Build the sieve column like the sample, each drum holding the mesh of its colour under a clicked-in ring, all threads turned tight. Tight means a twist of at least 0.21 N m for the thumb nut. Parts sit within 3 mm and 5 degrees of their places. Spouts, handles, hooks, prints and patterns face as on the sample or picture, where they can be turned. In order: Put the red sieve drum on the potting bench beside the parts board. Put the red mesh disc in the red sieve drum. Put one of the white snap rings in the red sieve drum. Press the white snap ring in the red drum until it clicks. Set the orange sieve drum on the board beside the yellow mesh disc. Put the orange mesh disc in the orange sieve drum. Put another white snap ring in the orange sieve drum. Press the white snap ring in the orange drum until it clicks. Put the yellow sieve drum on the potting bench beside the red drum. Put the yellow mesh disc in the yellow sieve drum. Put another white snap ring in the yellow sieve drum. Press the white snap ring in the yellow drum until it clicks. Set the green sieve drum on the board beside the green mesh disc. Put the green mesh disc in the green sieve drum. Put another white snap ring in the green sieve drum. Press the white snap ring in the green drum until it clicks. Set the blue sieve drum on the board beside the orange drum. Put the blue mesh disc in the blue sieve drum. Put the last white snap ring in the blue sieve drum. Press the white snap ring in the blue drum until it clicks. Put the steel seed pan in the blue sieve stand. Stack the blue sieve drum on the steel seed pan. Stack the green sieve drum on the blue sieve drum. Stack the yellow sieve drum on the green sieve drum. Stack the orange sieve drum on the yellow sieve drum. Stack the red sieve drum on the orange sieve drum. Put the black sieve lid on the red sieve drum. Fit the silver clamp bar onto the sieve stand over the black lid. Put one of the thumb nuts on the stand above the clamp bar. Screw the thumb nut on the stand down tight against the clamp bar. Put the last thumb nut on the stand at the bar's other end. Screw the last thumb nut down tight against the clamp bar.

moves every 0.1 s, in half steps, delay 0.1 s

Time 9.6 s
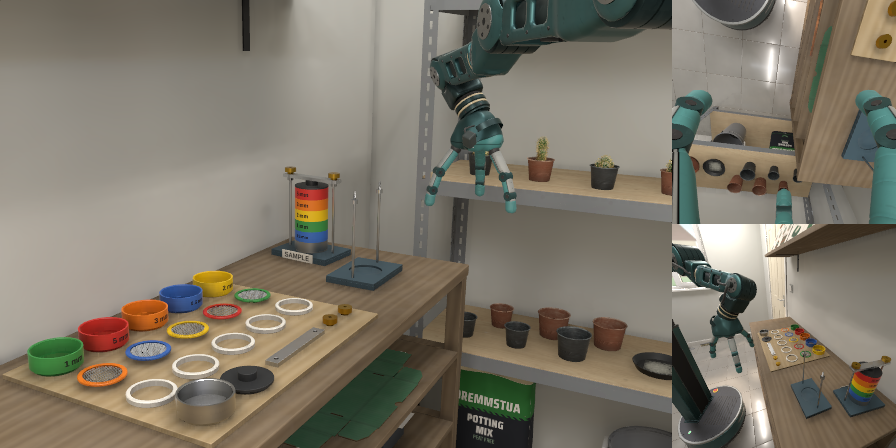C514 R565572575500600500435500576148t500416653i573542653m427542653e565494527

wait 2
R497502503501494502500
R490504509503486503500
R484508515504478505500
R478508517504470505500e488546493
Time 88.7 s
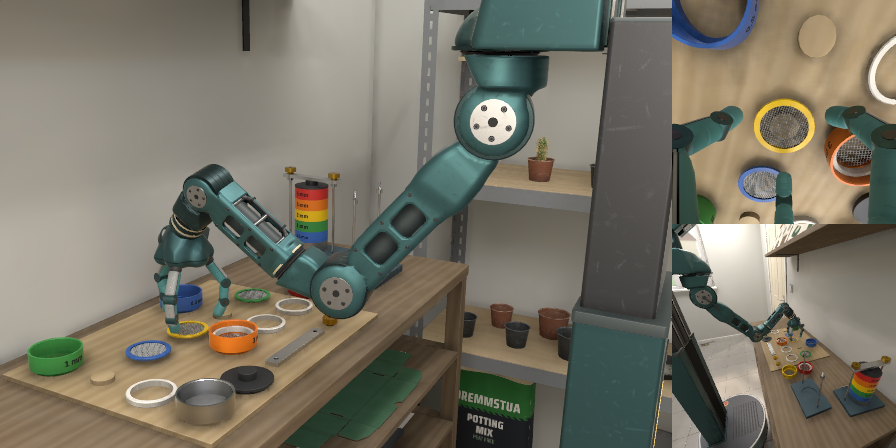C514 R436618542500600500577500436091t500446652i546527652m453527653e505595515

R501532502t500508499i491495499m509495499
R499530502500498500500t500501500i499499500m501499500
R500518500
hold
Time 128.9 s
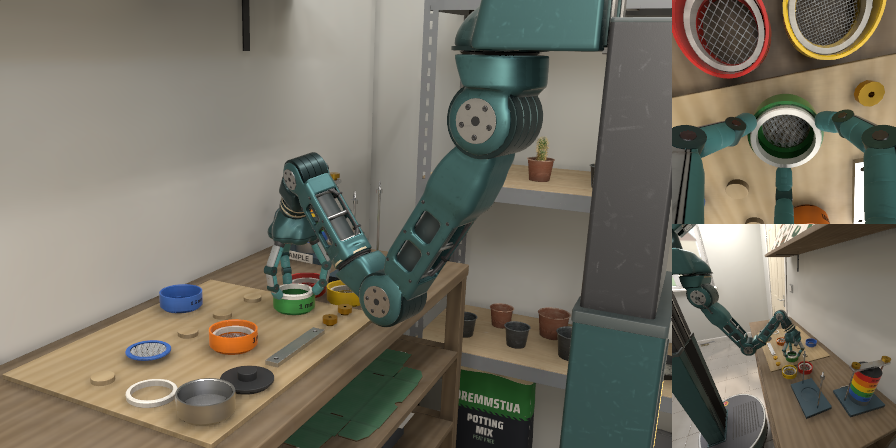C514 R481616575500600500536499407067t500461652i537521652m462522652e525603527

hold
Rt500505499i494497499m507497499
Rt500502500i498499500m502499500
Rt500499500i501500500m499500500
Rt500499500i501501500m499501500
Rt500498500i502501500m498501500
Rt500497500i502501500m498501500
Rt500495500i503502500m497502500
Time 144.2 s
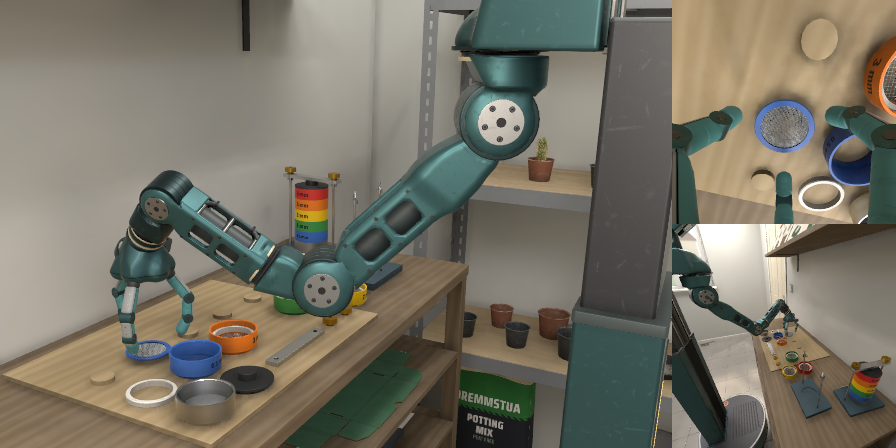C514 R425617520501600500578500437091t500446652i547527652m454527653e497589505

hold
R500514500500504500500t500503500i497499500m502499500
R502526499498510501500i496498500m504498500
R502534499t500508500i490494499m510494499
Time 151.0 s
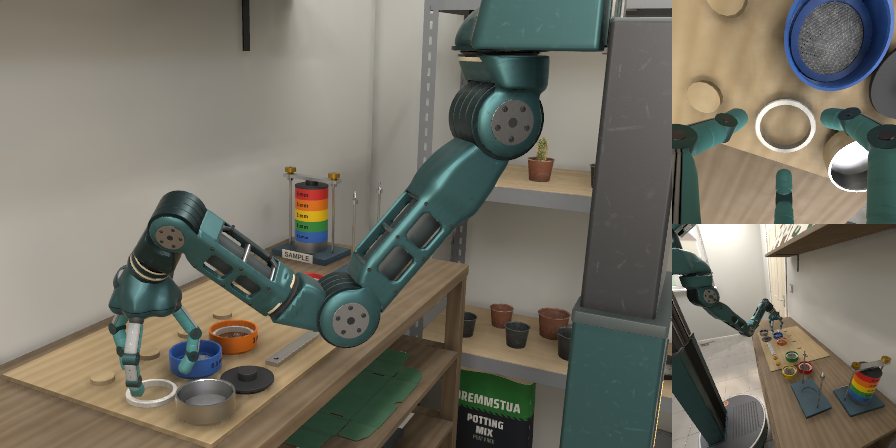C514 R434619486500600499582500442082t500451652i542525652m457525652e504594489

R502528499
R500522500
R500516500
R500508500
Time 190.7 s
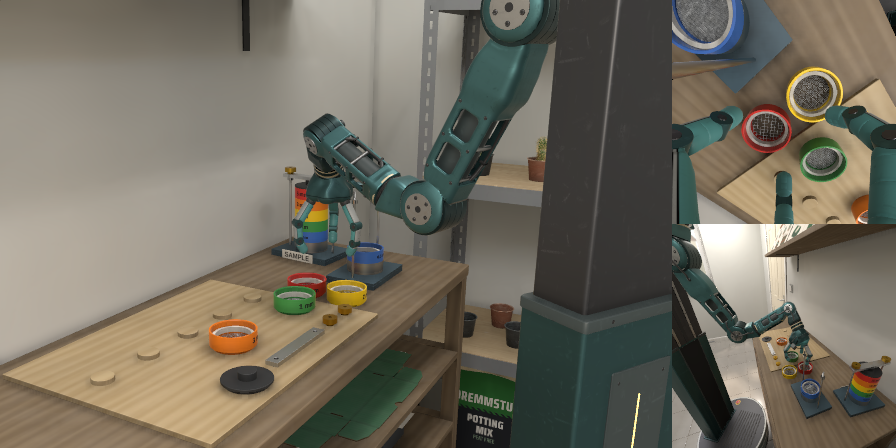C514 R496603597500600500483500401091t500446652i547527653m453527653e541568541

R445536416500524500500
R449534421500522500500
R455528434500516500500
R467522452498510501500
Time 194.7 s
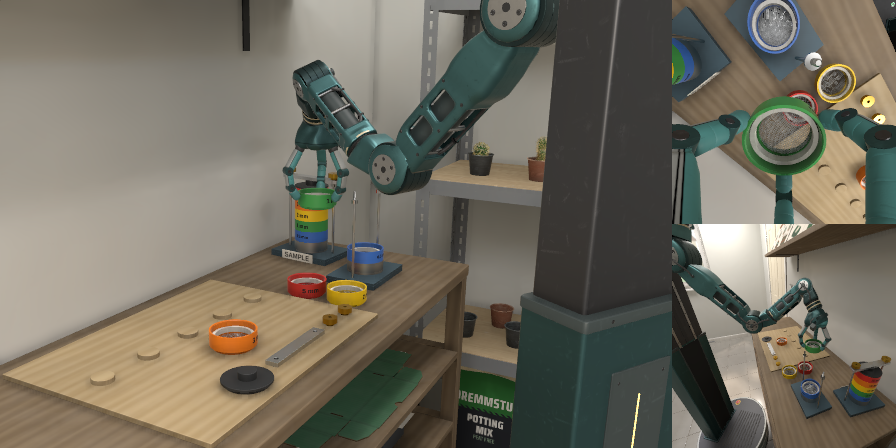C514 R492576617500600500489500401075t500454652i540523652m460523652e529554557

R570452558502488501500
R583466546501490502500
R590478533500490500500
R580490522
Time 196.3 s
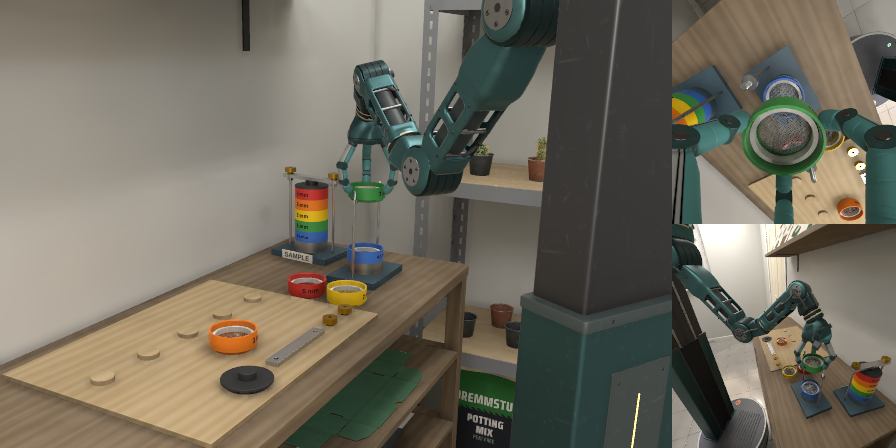C514 R518579631500600500500500400075t500454652i540523652m460523652e544557565

R502588499
R502584499
R500570500
R500554500
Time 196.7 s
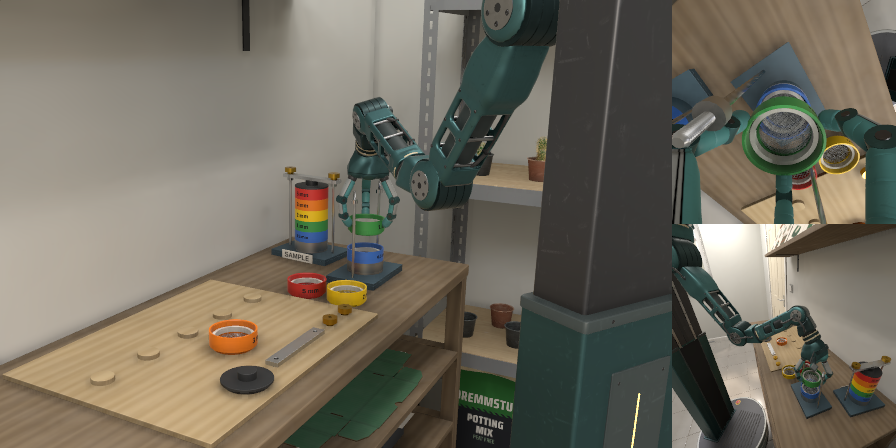C514 R518598631500600500500500400075t500454652i540523652m460523652e547562558

R500534500
R500524500
R500518500
R499514498
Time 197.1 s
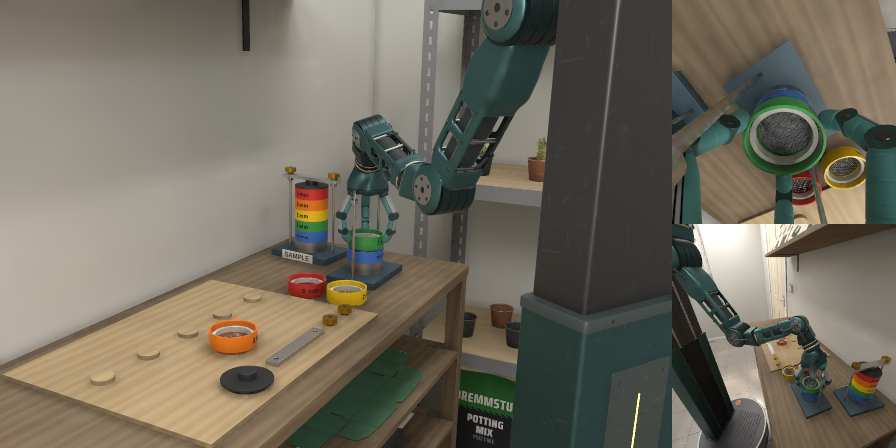C514 R518605631500600500500500400075t500454652i540523652m460523652e548563556

R499508498
R500502500
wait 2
R500502500t500506499i492495499m508495499
Rt500499500i499500500m501500500
Ri501500500m499500500
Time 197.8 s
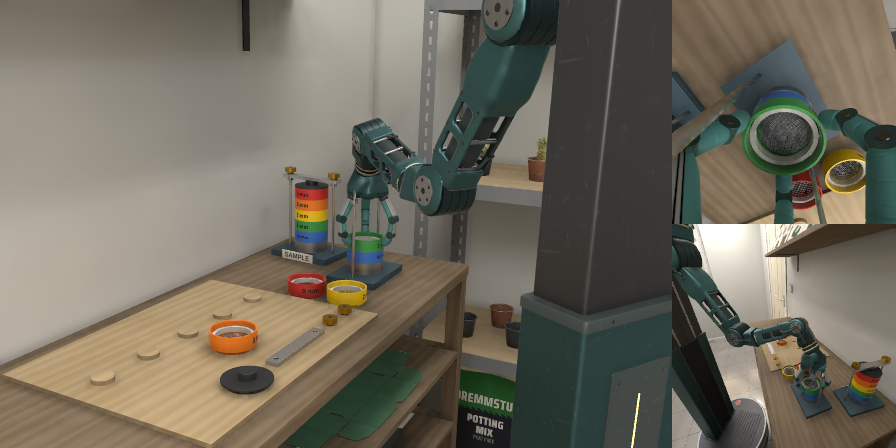C514 R518606631500600500500500400078t500453652i541524652m459524652e548564556

Rt500498500i501501500m499501500
Rt500498500i502501500m498501500
Rt500497500i502501500m498501500
Rt500494500i505503500m495503500
hold
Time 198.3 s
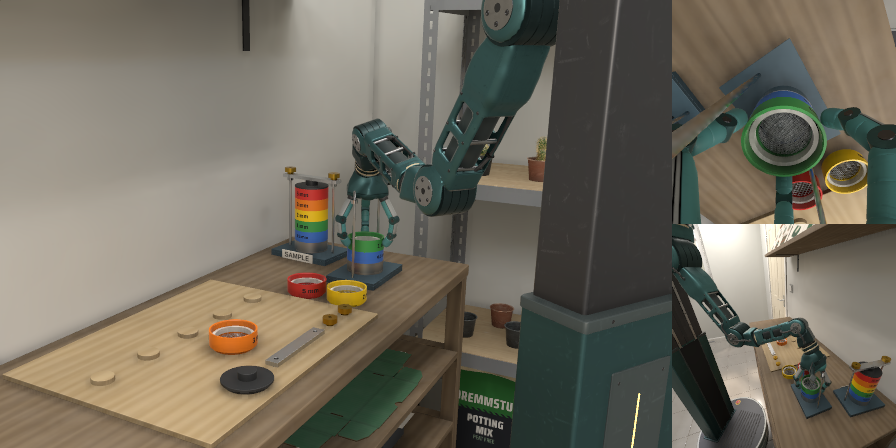C514 R518607631500600500500500400082t500450652i543525652m457525652e548564556

hold
hold
R498492499
R497478497
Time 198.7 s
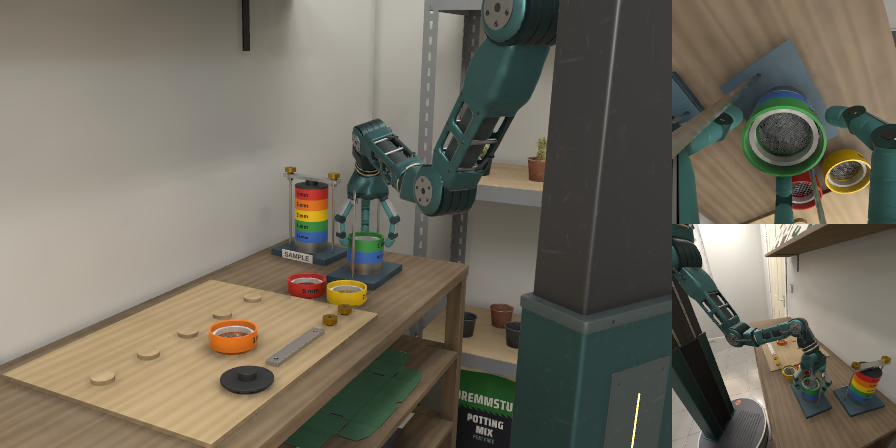C514 R518607631500600500500500400091t500446652i547527652m454527652e548564556

R488466487
R472462469
R457466448
R452474431
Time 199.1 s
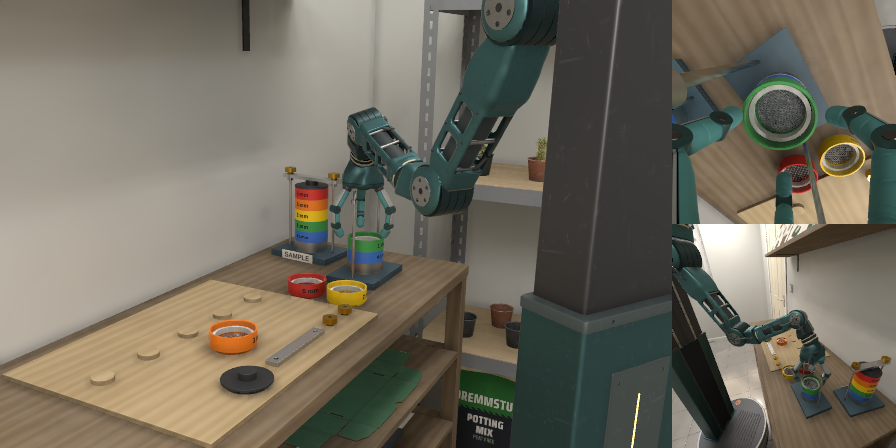C514 R514600626499600501500501400091t500446652i547527652m453527652e547564555

R454490418499496498500
R463508411498490499500
R476526413498482501500
R492544419498476501500
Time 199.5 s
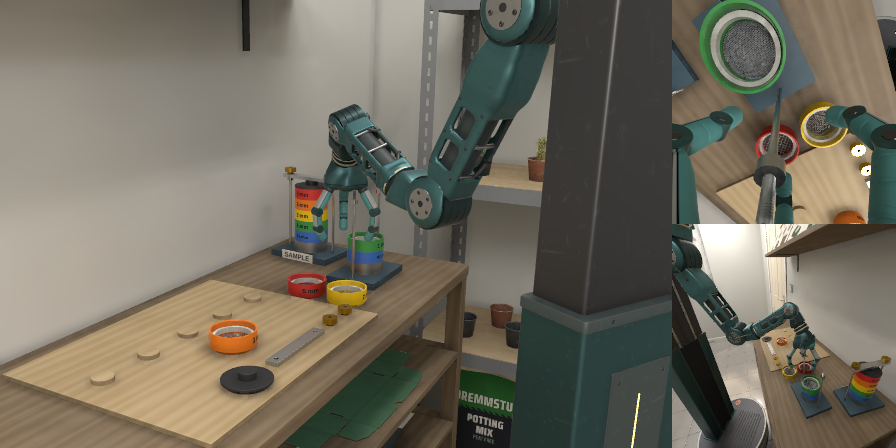C514 R505599609500600500505500400091t500446652i547527652m453527652e545567546

R506556429500478500500
R514560442500488500500
R514554456
R512542469
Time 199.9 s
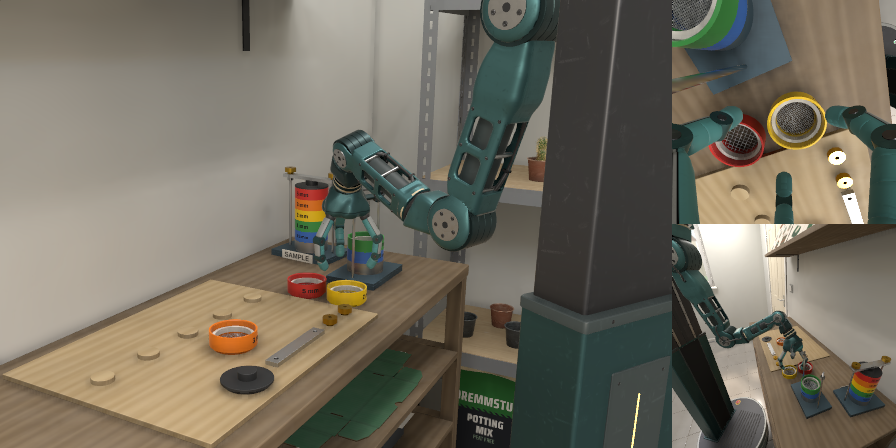C514 R507610595500600501517501402091t500446652i547527652m453527652e552572534

R506526484
R502510493
hold
hold
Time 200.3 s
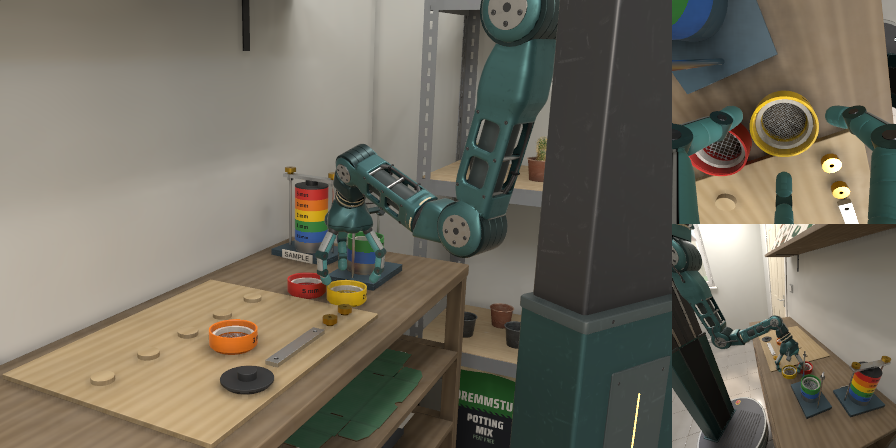C514 R508615592500600500517500402091t500446652i547527652m453527652e556574529

hold
R500516500
R500530500
R500536500498498501500
R500534500
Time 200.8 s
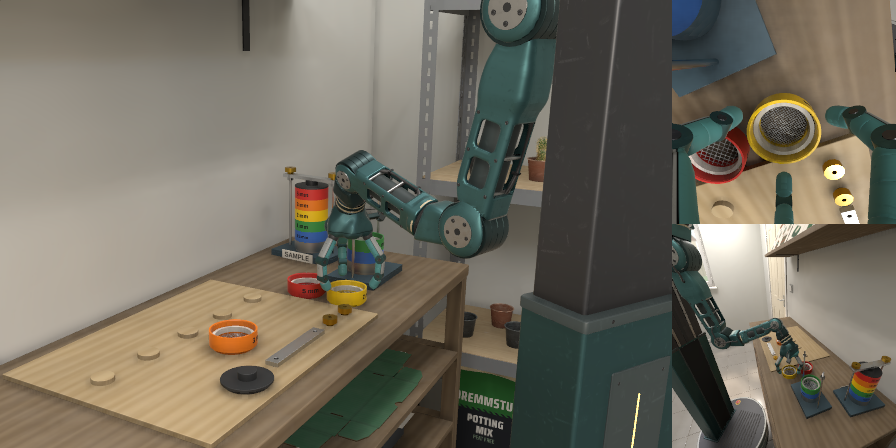C514 R508619592500600500517500402091t500446652i547527652m453527652e556574529

R500522500500500500500
hold
hold
hold
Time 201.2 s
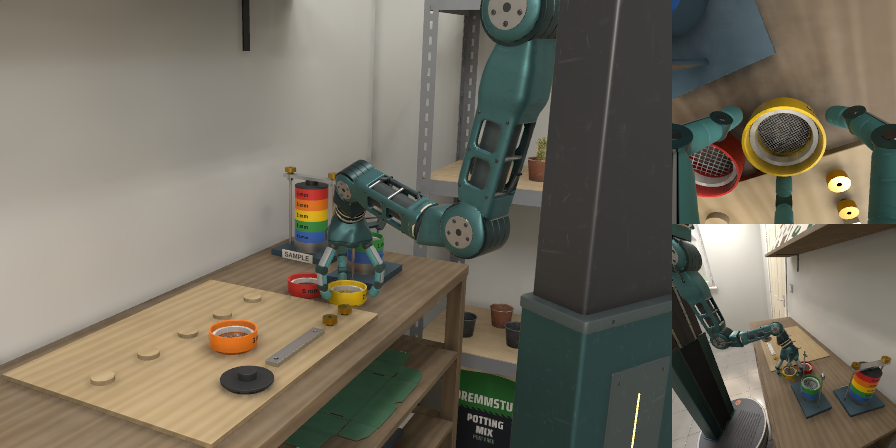C514 R507622592500600500518500402091t500446652i547527652m453527652e557574528

Rt500506500i495497500m505497500
Rt500512500i490494500m510494500
Rt500512500i490494500m510494500
Rt500510500i490494500m510494500
Rt500503499i495497499m505497499
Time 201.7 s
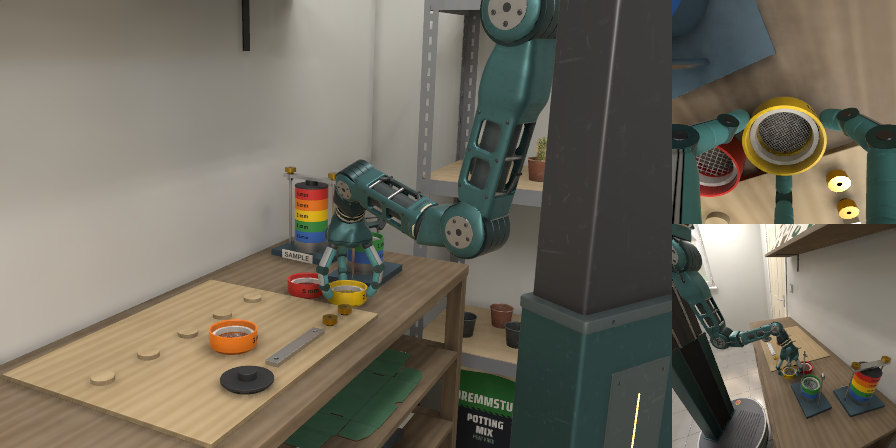C514 R507622592500600500518500402077t500454653i541524653m459524653e557574528

Rt500508498i488493497m512493497
Rt500513497i483490496m517490496
hold
R500490500
R500472500
R500446500
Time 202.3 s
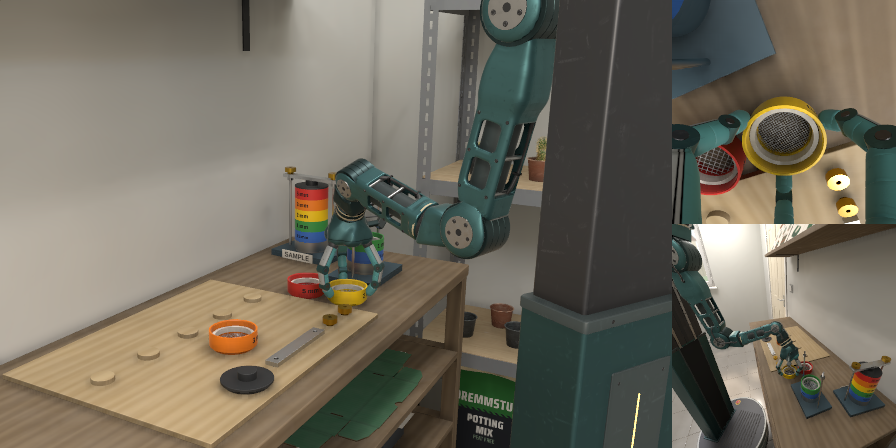C514 R507621592500600500518500402076t500454652i540523652m460523652e557574528

R500420500
R500400500
R500390500
R502390506
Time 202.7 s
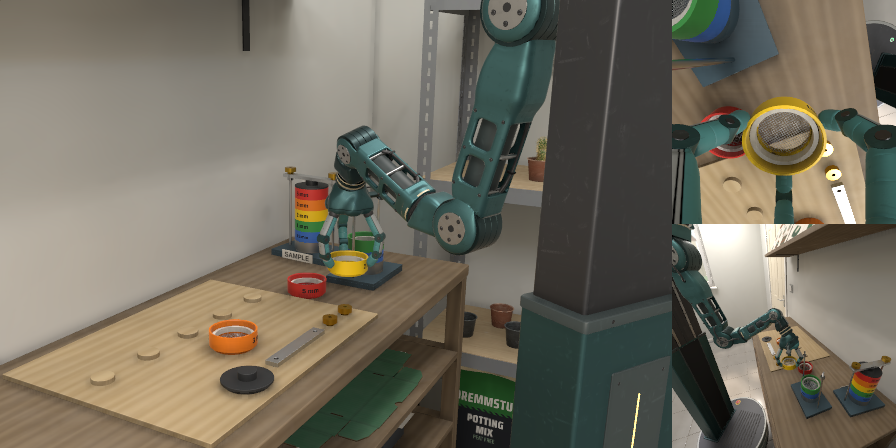C514 R507603592500600500518500402076t500454652i540523652m460523652e554573531

R503388516499504498500
R507392529499508498500
R511396543498510499500
R516406560498512501500
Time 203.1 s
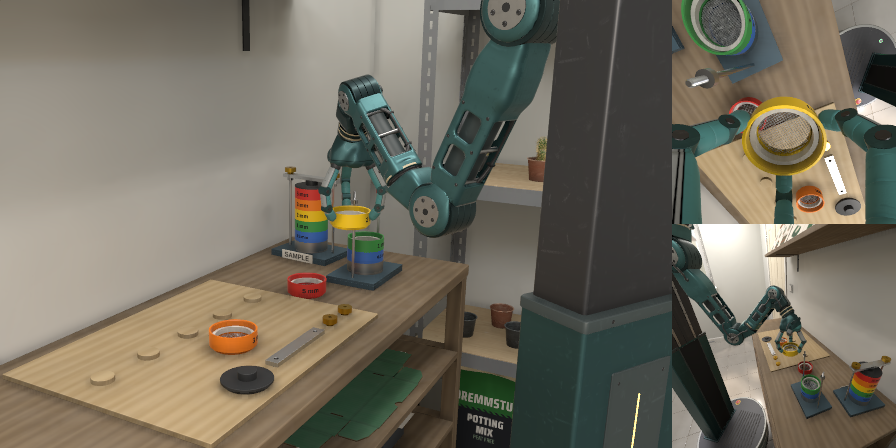C514 R509581596500600500514500401075t500454652i540523652m460523652e545569541

R521418575500514500500
R524440587499514498500
R528464598499514498500
R528482600500512500500
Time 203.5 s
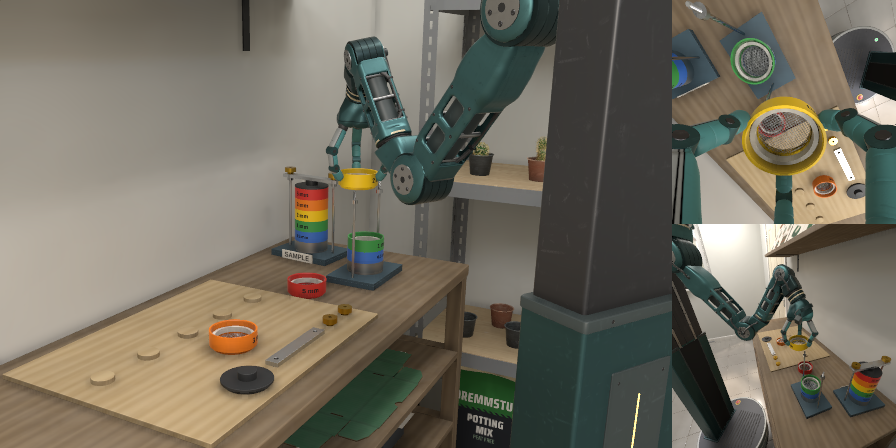C514 R513565612500600499504499400075t500454652i540523652m460523652e538559558

R526494592502510499500
R520506571502508499500
R511518543
R506520519
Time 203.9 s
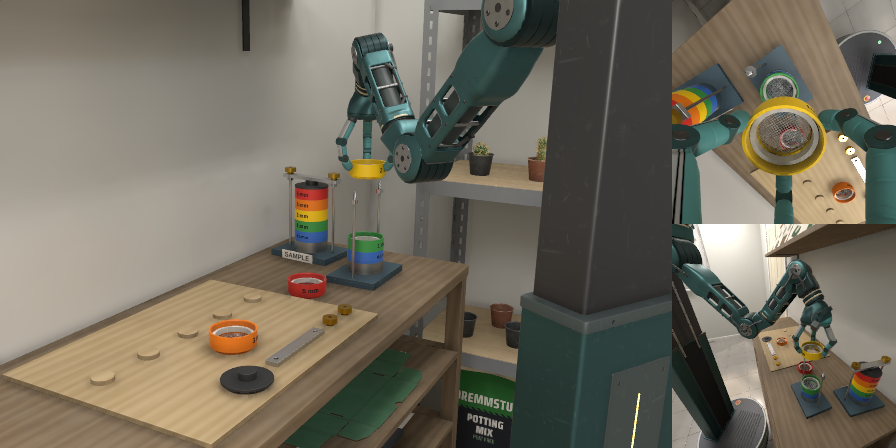C514 R518565629501600499497499400075t500454652i540523652m460523652e540552569

R502512506
hold
hold
R498516499
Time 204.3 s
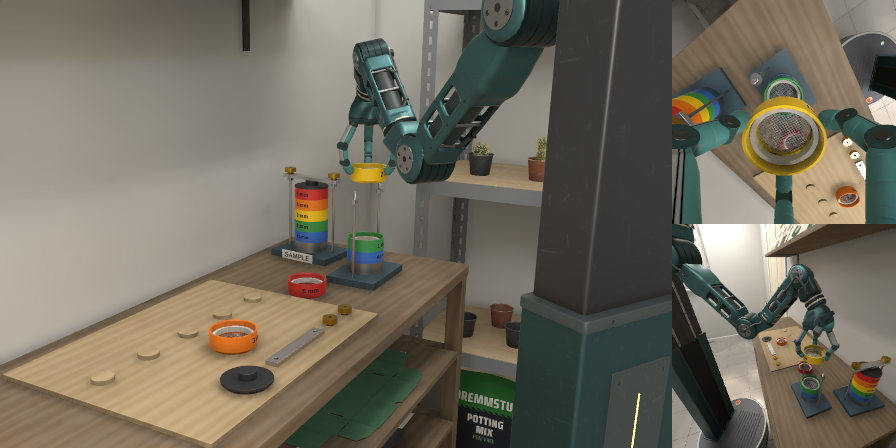C514 R519567631501600499498499400075t500454652i540523652m460523652e541552569

R498536499
R498560499
R499578498
R499590498
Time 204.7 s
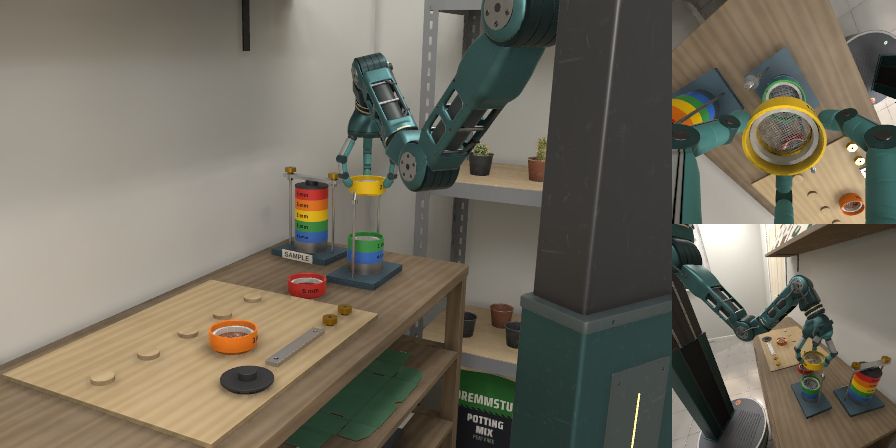C514 R518576631501600499498499400075t500454652i540523652m460523652e542555566

R500592500
R500578500
R500562500
R500542500
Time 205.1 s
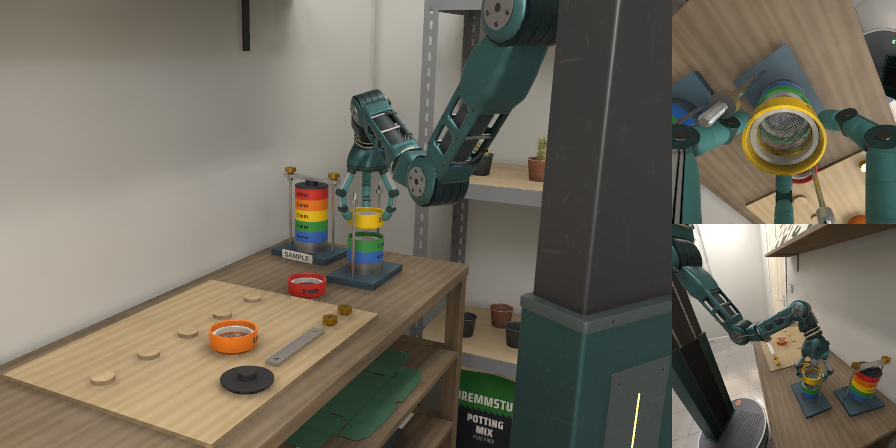C514 R518594631501600499498499400075t500454652i540523652m460523652e546560560

R500526500
R500516500
R500516500
hold
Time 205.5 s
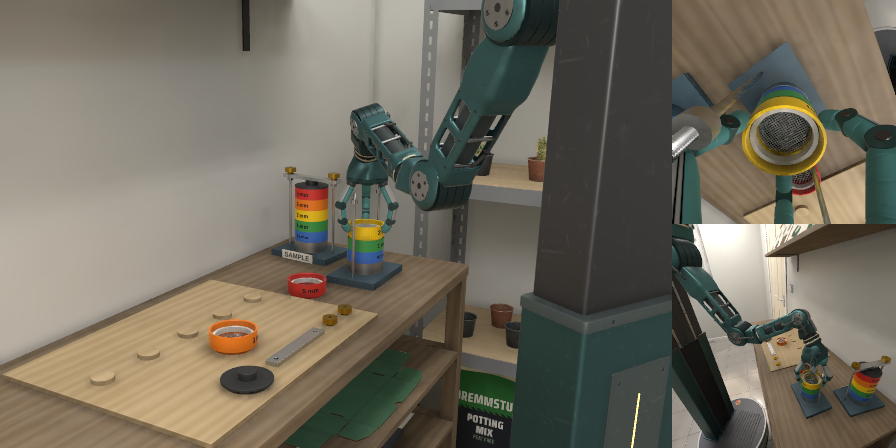C514 R518599631501600500498500400075t500454652i540523652m460523652e547562558

hold
Rt500509499i488492498m512492498
Rt500503500i496497500m504497500
Rt500499500i501500500m499500500
Rt500499500i501501500m499501500
Rt500498500i501501500m498501500
R500502500t500498500i502501500m498501500
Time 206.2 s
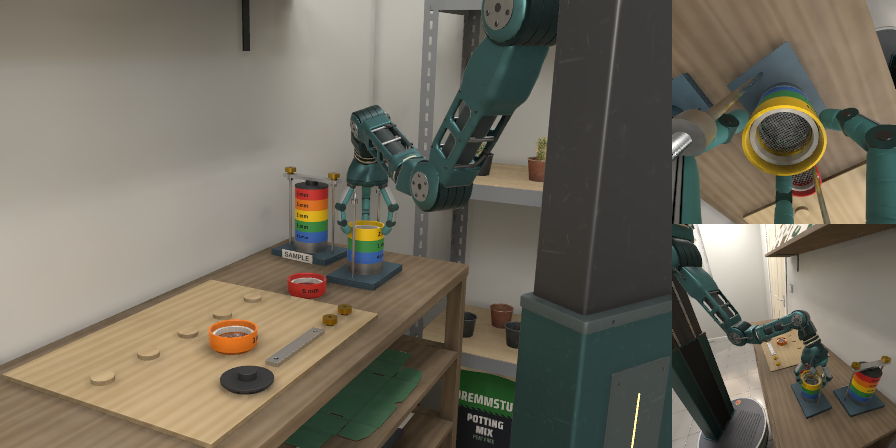C514 R518600631500600500498500400079t500453652i542524653m459524652e547562558

Rt500494500i505503500m495503500
Rt500494500
hold
hold
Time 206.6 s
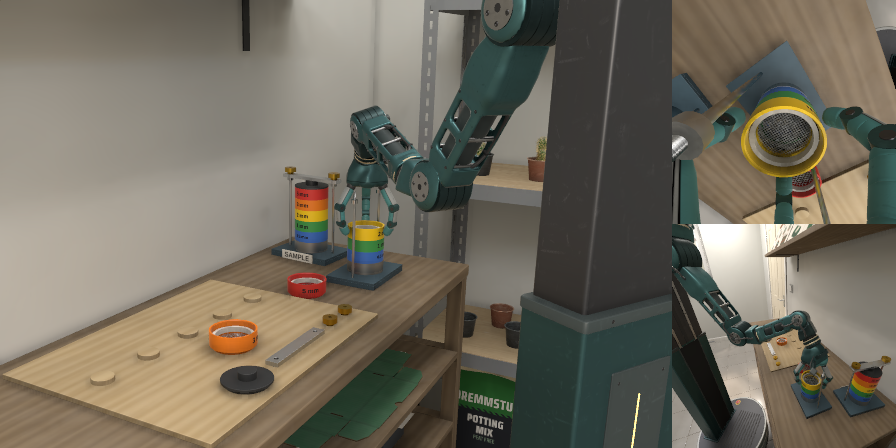C514 R518600631501600500498500400088t500448652i545526653m455526653e547562558

R500498500
R499484498
R496468493
R487458479
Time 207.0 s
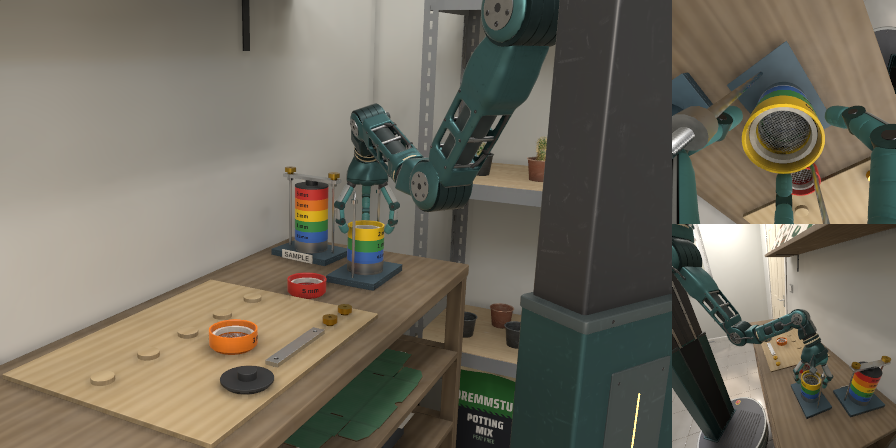C514 R518598631500600500497500400091t500446652i547527653m454527652e547562558

R478458461500498500500
R464474438500494500500
R453492420500492500500
R448504411500492500500
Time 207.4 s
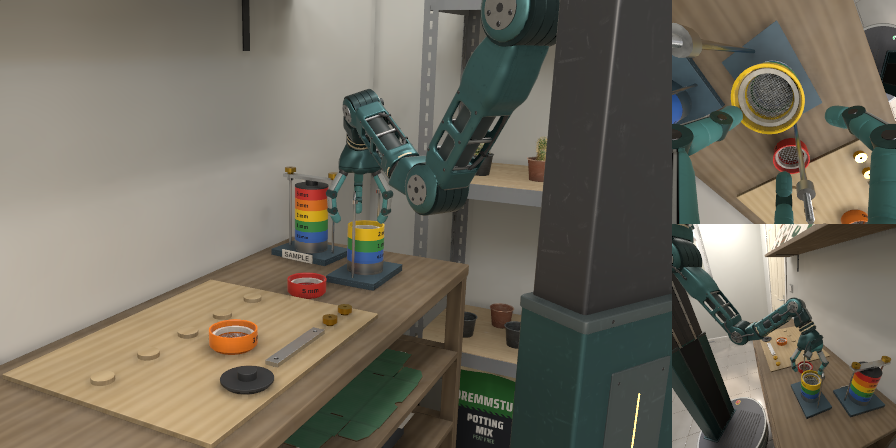C514 R512591621500600500500500400091t500446652i547527653m454527652e545563555

R447508409498492501500
R447512409498490501500
R446516412498488501500
R448518411500488500500
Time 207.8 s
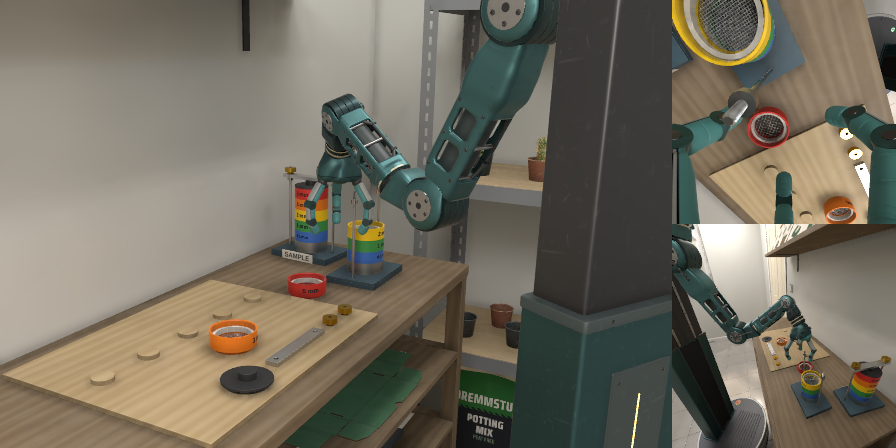C514 R501593602500600500507500400091t500446652i547527653m454527652e543567544

R448518411500490500500
R448520411498490501500
R446522410498488501500
R447524409498486501500
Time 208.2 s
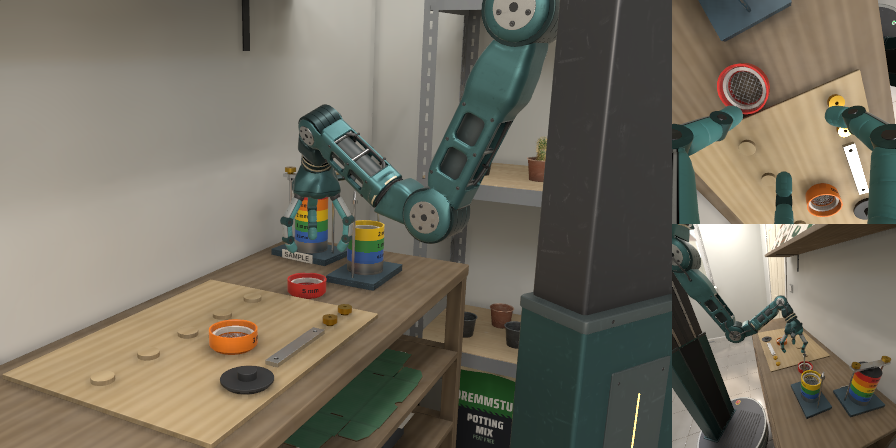C514 R490597583500600500515500401091t500446652i547527653m454527652e542569535

R448524411500488500500
R449526413498488501500
R449526413498488501500
R449526413498490501500
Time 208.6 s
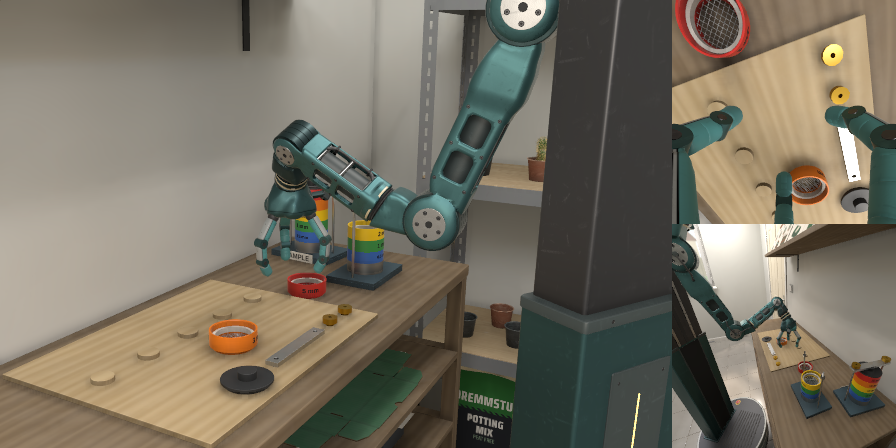C514 R479602565500600500524500403091t500446652i547527653m454527652e541570528

R448526411500490500500
R448526411500490500500
R449524413501490502500
R450524417499492502500
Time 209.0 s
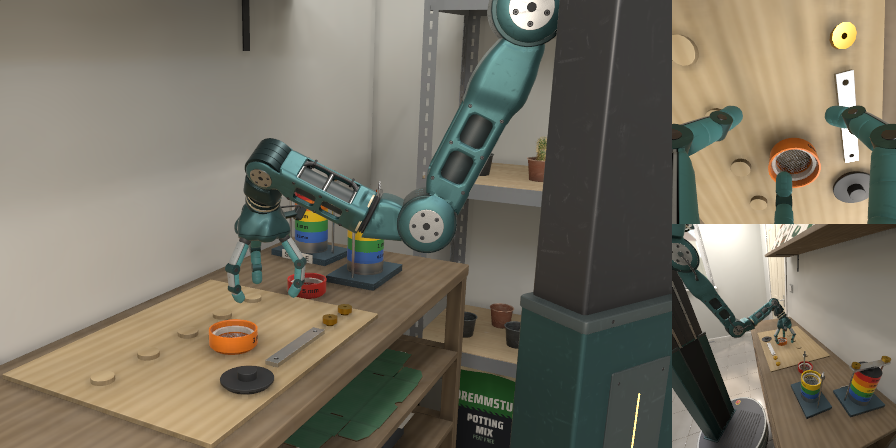C514 R468608546501600501531500405091t500446652i547527653m454527652e536569522

R456522425498494501500
R466516443
R476510461
R488506481
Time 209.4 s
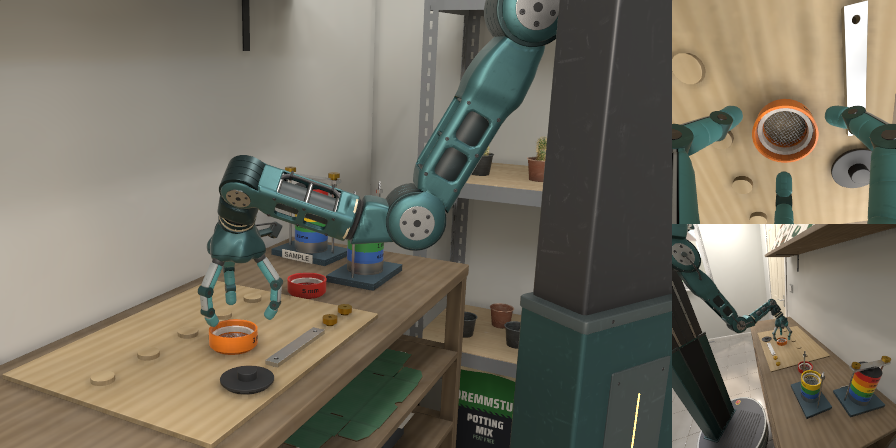C514 R459612532500600500534500406091t500446652i547527653m454527652e531567517

hold
hold
hold
R500500500
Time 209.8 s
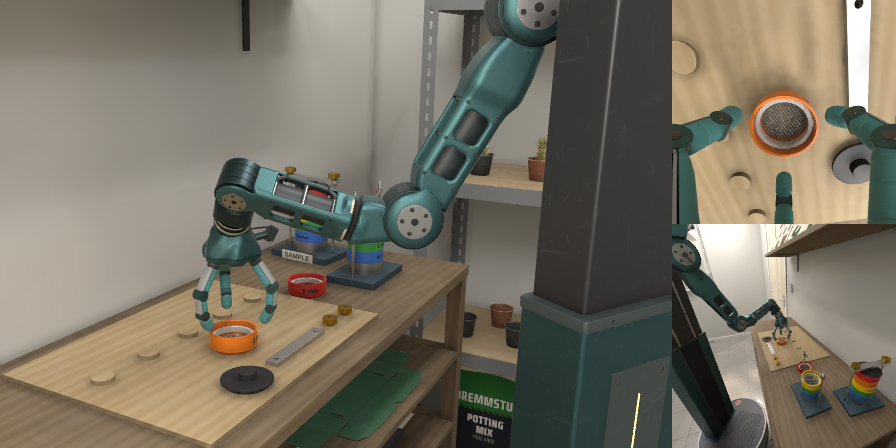C514 R458613530500600500534500406091t500446652i547527653m454527652e529566516

R500502500
R500514500
R500528500
R501536502
R501532502
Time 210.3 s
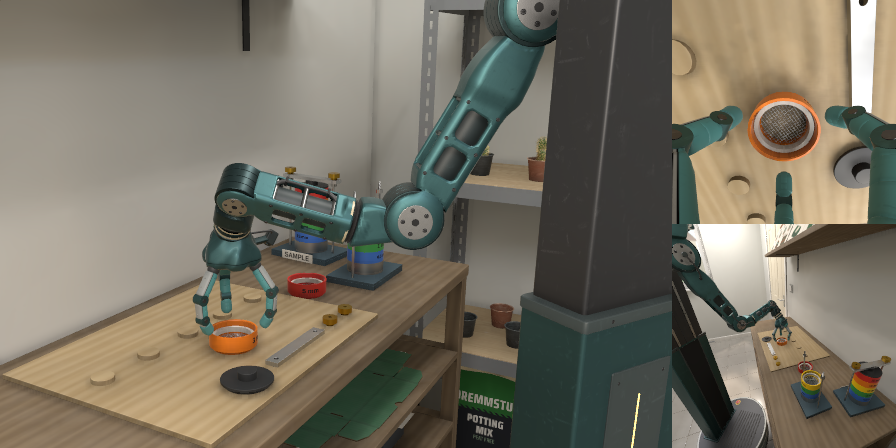C514 R458616530500600500534500406091t500446652i547527653m454527652e530566516

R500520500
hold
hold
hold
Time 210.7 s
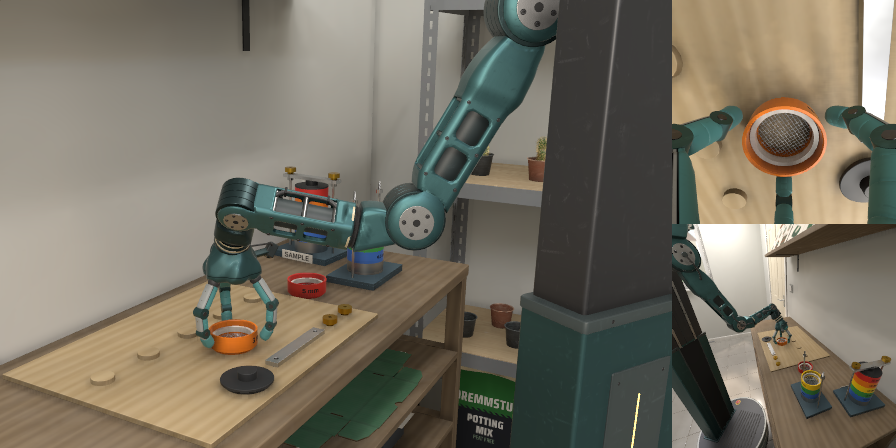C514 R458620530500600500534500406091t500446652i547527653m454527652e530566516

Rt500506500i495497500m505497500
Rt500511500i490494500m510494500
Rt500512500i490494500m510494500
Ri494496500m506496500
Rt500502499i496498499m504498499
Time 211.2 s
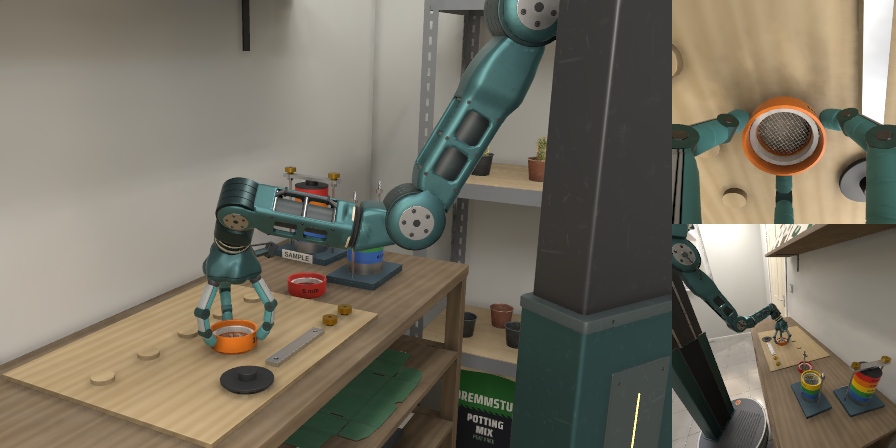C514 R458620530500600500534500406078t500453653i541524653m459524653e530566516

Rt500507498i489494497m511494497
Rt500512497i483490495m517490495
Ri483490496m517491496
R504490505
R507476510t500512498i484491497
R517460528
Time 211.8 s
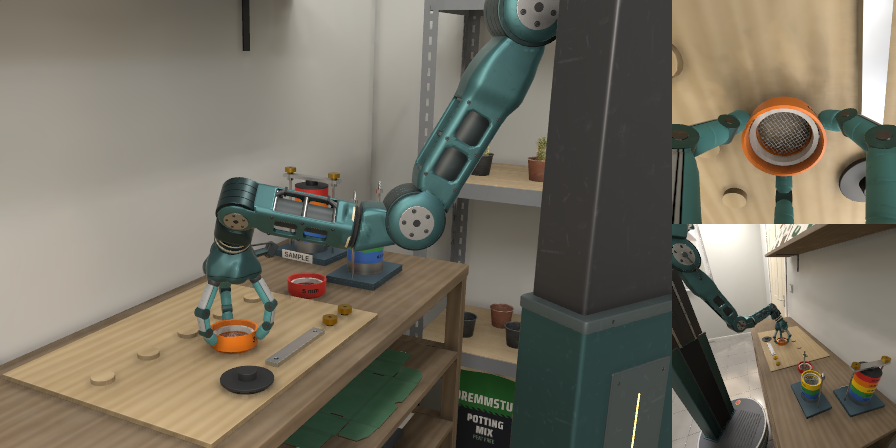C514 R458619531500600500534500406075t500454652i540523652m460523652e530567516

R530450550500502500500
R542442569500506500500
R547436578500508500500
R548436582500508500500
